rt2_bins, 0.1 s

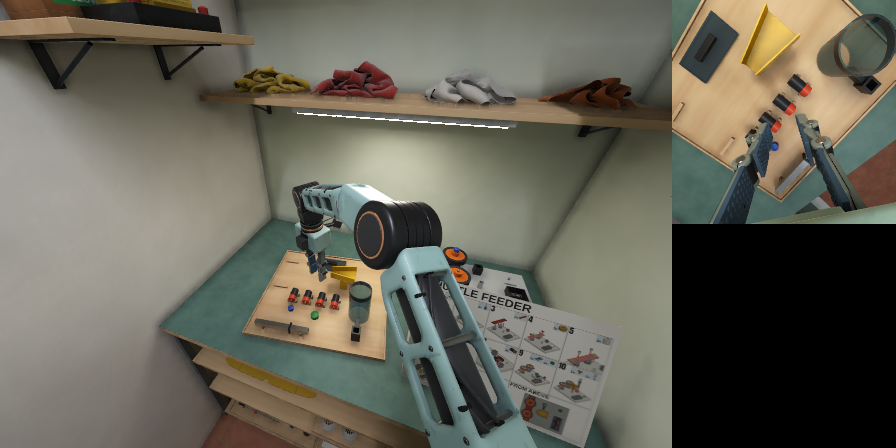R 532 417 175, 4 -3 -100, -47 -88 0, 36. Base. Camera 4 165 756, 78 28 -56, 33 -94 0

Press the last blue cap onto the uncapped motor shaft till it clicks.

0 120 139 122 127 124 141 189 128 128 128
